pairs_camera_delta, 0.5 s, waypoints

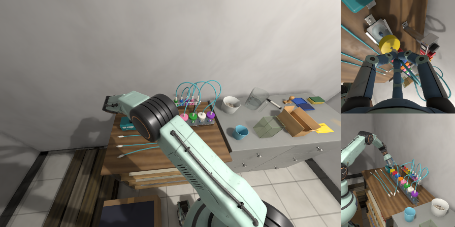R -170 15 786, 44 22 87, 62 -77 -12, 5, tips 0 -13 146, 9 2 144, -9 2 144. Base. Head -6 50. Camera 1552, 0 -64 -77

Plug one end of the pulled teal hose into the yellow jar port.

position x=+3 y=+3 z=+4 grip=-5 thumb thumb_x=+0 thumb_y=+3 thumb_z=-1 index index_x=-14 index_y=-2 index_z=-7 middle middle_x=+13 middle_y=-2 middle_z=-7 | base forward=+0 left=+0 turn_left=+0.0
